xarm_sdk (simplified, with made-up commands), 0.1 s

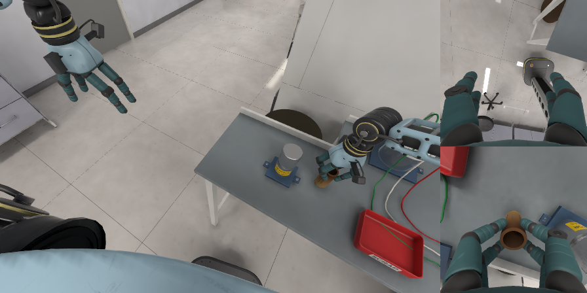R 491 -224 77, 0 -1 -100, -20 98 -1, 18, tips 19 -17 130, 19 17 130, -19 17 130, -19 -17 130. L 378 389 316, 0 0 -100, 0 -100 0, 112, tips 19 66 131, 19 -66 131, -19 -66 131, -19 66 131. Base. Camera 123 22 616, 55 17 -82, 29 -96 0
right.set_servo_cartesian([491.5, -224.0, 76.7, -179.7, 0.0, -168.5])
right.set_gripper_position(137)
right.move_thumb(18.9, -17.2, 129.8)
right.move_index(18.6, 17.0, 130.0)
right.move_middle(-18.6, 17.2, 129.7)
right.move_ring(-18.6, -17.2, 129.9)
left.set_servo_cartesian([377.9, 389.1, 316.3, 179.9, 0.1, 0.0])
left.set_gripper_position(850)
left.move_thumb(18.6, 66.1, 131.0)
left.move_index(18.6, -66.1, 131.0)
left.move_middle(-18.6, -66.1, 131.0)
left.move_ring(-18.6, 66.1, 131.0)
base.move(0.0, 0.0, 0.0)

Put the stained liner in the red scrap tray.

right.set_servo_cartesian([491.1, -224.0, 77.5, -179.7, 0.0, -168.5])
right.set_gripper_position(10)
right.move_thumb(18.9, -3.9, 123.9)
right.move_index(18.6, -5.2, 119.0)
right.move_middle(-18.6, -4.1, 119.5)
right.move_ring(-18.6, 4.3, 119.7)
left.set_servo_cartesian([378.0, 389.2, 316.2, 180.0, 0.0, 0.0])
base.move(0.0, -0.2, 0.0)
